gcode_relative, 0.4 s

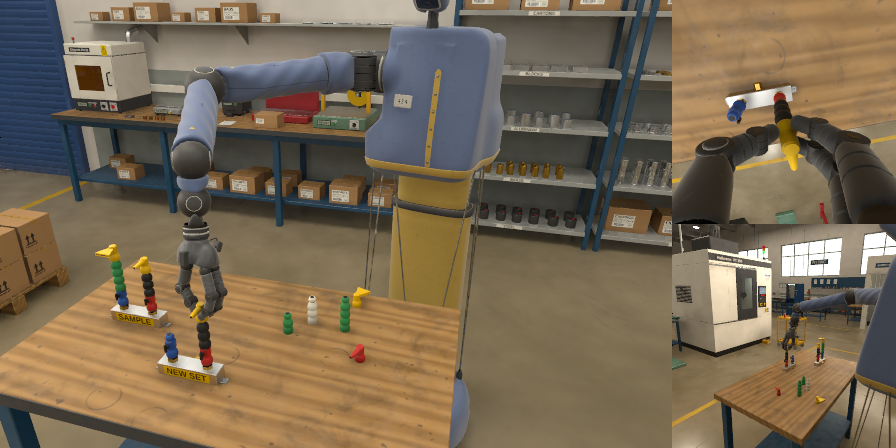R 958 -257 206, 19 11 -98, 3 99 11, 13, tips 0 -17 175, 15 18 177, -15 19 177. Camera 1694 484 867, -82 -42 -40, -46 89 1

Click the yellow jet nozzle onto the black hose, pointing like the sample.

G91 G1 X0.1 Y0.4 Z-9.7 A0.0 B0.0 C0.0 S0.0
M100 (thumb) 0.0 1.1 -0.6
